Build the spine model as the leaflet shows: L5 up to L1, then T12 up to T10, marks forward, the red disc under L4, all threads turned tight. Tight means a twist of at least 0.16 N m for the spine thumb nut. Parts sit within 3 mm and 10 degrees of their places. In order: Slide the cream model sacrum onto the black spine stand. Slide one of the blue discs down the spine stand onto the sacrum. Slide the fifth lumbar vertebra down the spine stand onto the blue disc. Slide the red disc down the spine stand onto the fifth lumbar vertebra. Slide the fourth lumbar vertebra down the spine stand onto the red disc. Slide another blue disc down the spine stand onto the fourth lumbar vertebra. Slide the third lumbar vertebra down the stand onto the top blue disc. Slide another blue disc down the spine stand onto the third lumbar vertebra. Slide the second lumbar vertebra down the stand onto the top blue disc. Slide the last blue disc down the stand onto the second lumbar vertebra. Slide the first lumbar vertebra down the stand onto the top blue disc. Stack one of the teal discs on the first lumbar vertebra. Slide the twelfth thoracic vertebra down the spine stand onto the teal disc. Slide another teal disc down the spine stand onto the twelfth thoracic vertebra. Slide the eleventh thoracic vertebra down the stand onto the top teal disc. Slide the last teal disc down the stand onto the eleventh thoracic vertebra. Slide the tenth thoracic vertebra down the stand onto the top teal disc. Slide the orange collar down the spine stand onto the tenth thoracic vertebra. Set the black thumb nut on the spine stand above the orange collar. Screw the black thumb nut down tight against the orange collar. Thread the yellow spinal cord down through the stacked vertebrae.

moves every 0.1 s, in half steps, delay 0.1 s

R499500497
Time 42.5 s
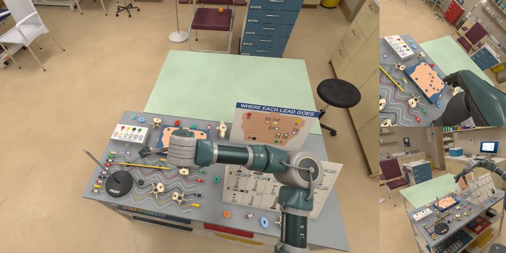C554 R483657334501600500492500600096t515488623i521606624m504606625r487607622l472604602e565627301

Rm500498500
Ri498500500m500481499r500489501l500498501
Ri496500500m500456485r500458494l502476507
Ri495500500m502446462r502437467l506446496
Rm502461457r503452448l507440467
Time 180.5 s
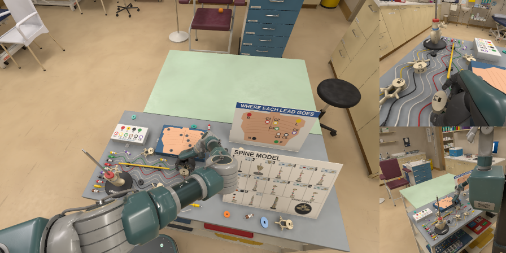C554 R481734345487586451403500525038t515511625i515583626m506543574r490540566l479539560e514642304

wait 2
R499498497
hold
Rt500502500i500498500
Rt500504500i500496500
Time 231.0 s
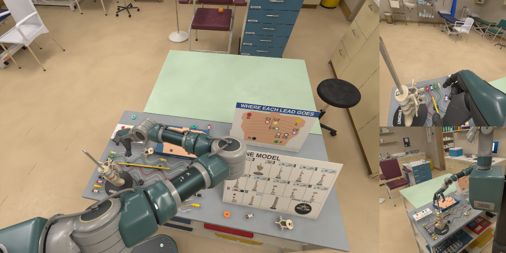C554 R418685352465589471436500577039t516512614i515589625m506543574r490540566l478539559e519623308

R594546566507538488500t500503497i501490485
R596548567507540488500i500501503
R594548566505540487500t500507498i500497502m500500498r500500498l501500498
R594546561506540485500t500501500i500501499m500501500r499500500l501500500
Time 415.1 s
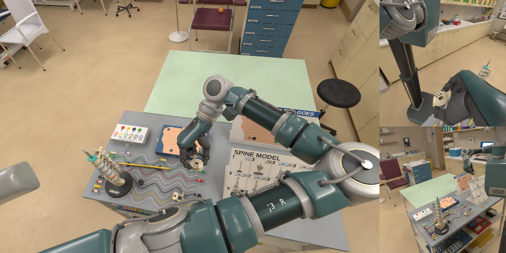C554 R494631309515586452404501473018t517524624i514569625m507545563r490543556l478542550e564586281

R369498536499514504500e436654612
R367496537499508502500e412616616
R365498534t499521494
R368498533502504501500
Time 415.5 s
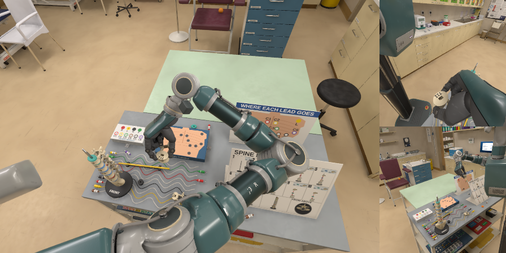C554 R468631317510586450402500481018t516524624i514569625m507545563r490543556l478542550e552617304

R371498532
R373500531499504502500
R371500530499504502500
R371500532
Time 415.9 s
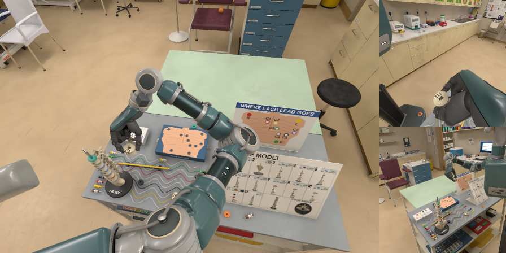C554 R442631323509586450402500482017t515524624i514569625m507545563r490543556l478542550e529628323

R370500534501504503500
R370500534
R371500532500504500500
R376504530500504500500
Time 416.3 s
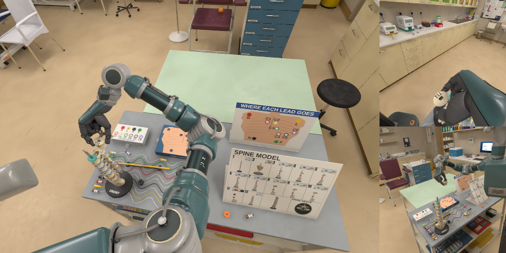C554 R416631331508586450401500484017t515524624i514569625m507545563r490543556l478542550e505629333

R387512528
R407518523501504503500
R426520518
R448520511
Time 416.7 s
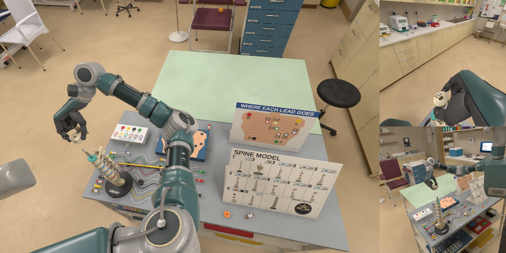C554 R395633336507586450401500486017t515524624i514569625m507545563r490543556l478542550e484626336

R470520505
R487516501
R494508498
R497502497
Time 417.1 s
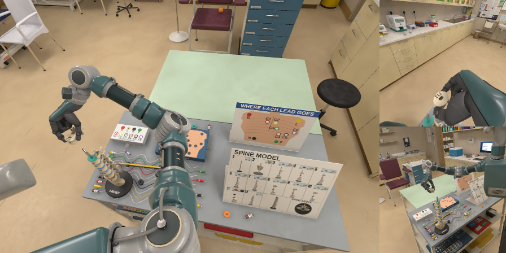C554 R389637338507586450401500486017t515524624i514569625m507545563r490543556l478542550e478627336

hold
hold
R502500494
R508502490501496498500
R519506484501492498500
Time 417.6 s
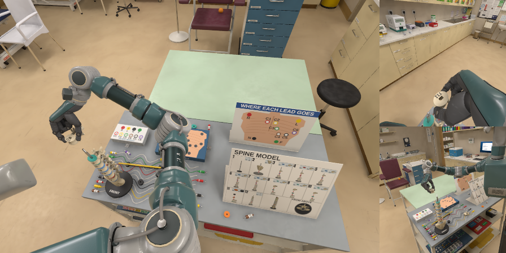C554 R390637338506587450401500486017t515524624i514569625m507545563r490543556l478542550e478627336

R525508480500488500500
R525512480500488500500
R520510482500488500500
R512510486e511500500
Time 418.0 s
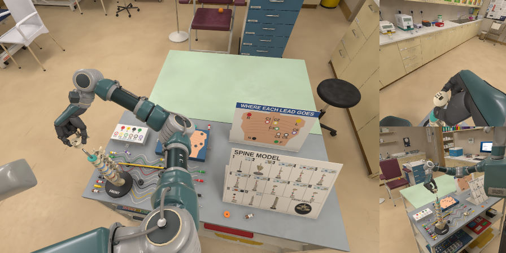C554 R395639334511587451402500479017t515524624i514569625m507545563r490543556l478542550e481629336

R506506491
hold
hold
hold
R500502496
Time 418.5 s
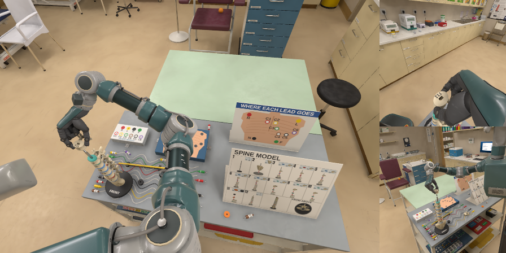C554 R396641333512587451403500477017t515524624i514569625m507545563r490543556l478542550e483629335

R500506496
R499510497
R499512497
R499512497
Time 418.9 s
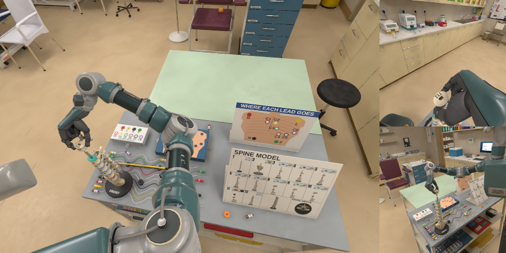C554 R396642333512587451403500477017t515524624i514569625m507545563r490543556l478542550e483630335

R499512497
R497510497
hold
R499500497
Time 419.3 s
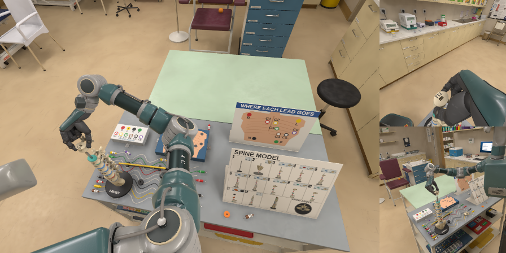C554 R396644333512586451403500477017t515524624i514569625m507545563r490543556l478542550e484631335

hold
hold
R499498497
hold
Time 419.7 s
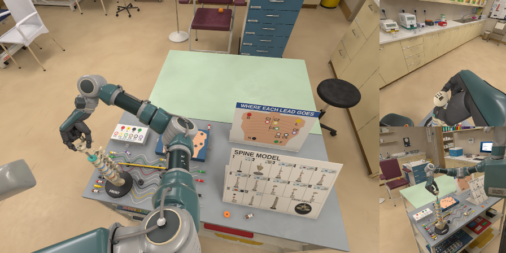C554 R396644333512586451403500477017t515525624i514569625m507545563r490543556l478542550e484631335

hold
R499502497
R499508497
R499520497503498499500
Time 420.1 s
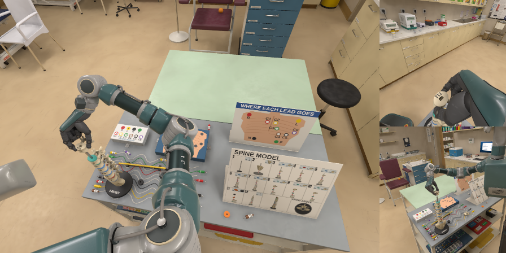C554 R396644333512586451403500477017t515525624i514569625m507545563r490543556l478542550e484631335

R501530498
R500542500
R500550500500500500500
R500554500
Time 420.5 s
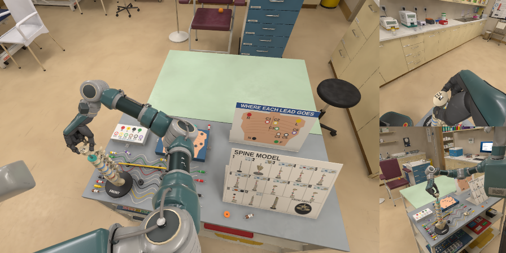C554 R396651333512587452403500476017t515525624i514569625m507545563r490543556l478542550e484633334

R501550498
R501536498
R500520500
R500508500
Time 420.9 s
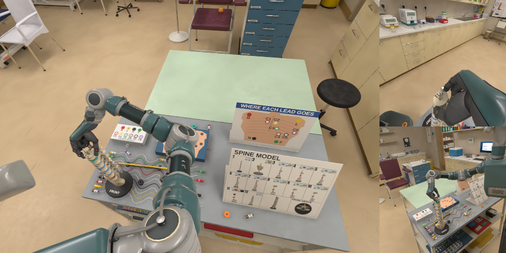C554 R397659333512587452403500475017t515525624i514570625m507545563r490543556l478542550e485638332

hold
Rt499521494i504479494
hold
R501502498t499516496i503484496
R499500497t500505499i500494499
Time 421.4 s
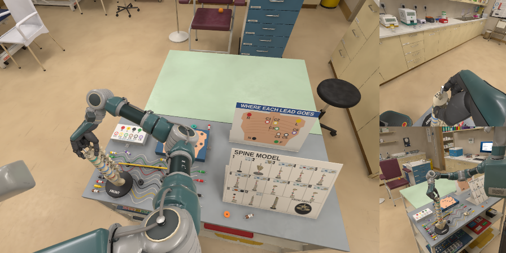C554 R396660334512587452403500475017t516525624i516570625m507545563r490543556l478542550e485638331

R500498496t500499500i498500500
Rt500498500i499501500
R500496496t500498500i500501500
R499492497t500498500i500501500
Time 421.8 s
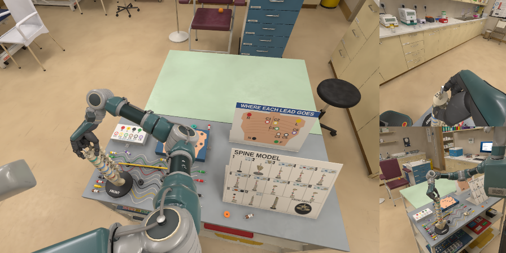C554 R397660333512587452403500476020t516523624i514572626m507545563r490543556l478542550e485638331

R499484497t500494500i500505499m500500502r500499501l500499501
R496474505t499494500i500505499m500499506r500499502l501497503
R495466513i500503500m500500506r500498506l500499504
R491460529m500500506r500499504l500499503
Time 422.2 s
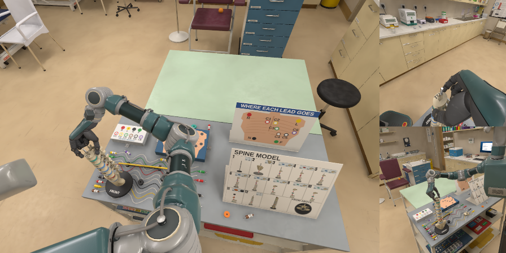C554 R397657334512587452403500476027t516518624i515577625m507544566r490542557l478540552e484637332

R488460540m500500505r500499507l501500505
R485466548m500499504
R485474548i500499500r500499503l501500504
R490482537r500500501l500500502
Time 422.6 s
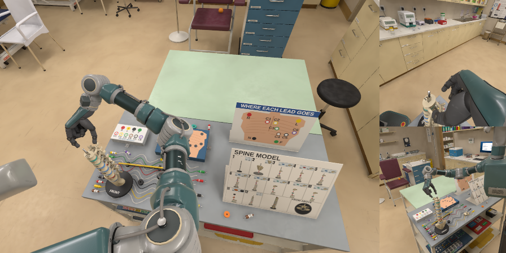C554 R394649342512587452403500476029t515516624i515578625m507544573r490541565l479539558e479631335

R493486523
R496494509m500500501
hold
hold
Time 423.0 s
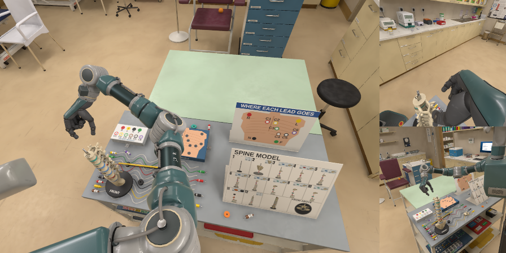C554 R393646349512587452403500476029t515516624i515577625m507543574r490540566l479539559e474626336

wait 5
Rt500499500i500502500
Rt500493501i500509501
Rt500483501i500519501
Rt500477500i500522499
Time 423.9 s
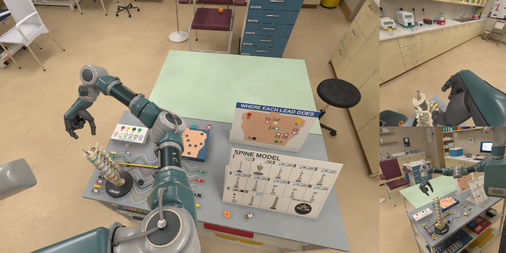C554 R393647349512587452403500476032t515514625i514580626m507543574r490540566l479539559e474627336

Rt500479498i501518497
hold
hold
hold
